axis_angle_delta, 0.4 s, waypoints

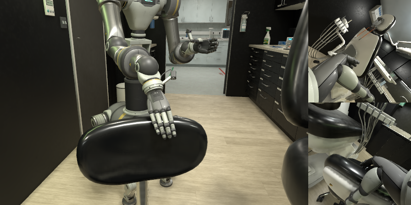R 716 -327 794, 12 22 -97, 87 -49 0, 81, tips 12 -11 103, 18 90 104, 3 91 104, -11 91 102, -24 89 85. L 542 9 1035, 55 -82 15, -83 -56 -1, 81, tips 13 10 103, 18 -89 104, 3 -89 105, -11 -90 102, -24 -88 86. Camera 1166 -722 1062, -76 57 -30, 60 80 0

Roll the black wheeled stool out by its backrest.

right position: 0.0 0.0 0.0; gripper: 7.8; thumb: 0.1 0.8 0.2; index: 0.0 -0.3 0.2; middle: 0.0 -0.5 0.1; ring: 0.0 -0.6 0.1; little: 0.0 -0.5 0.3
left position: 0.0 0.0 0.0
